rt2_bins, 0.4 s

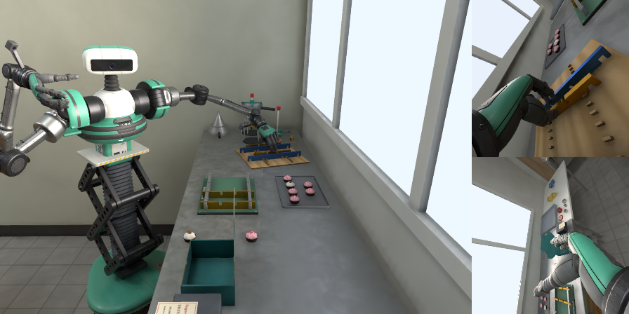R 425 -341 497, 68 73 -4, 66 -63 -40, 96, tips 15 -12 123, 21 106 124, 4 106 125, -13 107 122, -28 104 102. L 446 655 50, 39 15 -91, -82 50 -27, 17, tips 15 -30 124, 24 -63 125, 6 -63 125, -10 -40 66, -21 -40 59. Base. Camera 1518 -777 660, -64 69 -35, 73 68 0

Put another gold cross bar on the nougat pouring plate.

0 128 128 128 128 128 128 0 128 128 128 128 128 128 128 128 128 128 128 128 128 128 128 128 128 120 128 128 128 209 128 128 128 128 128 128 128 128 128 128 128 128 128 128 128 128 128 128
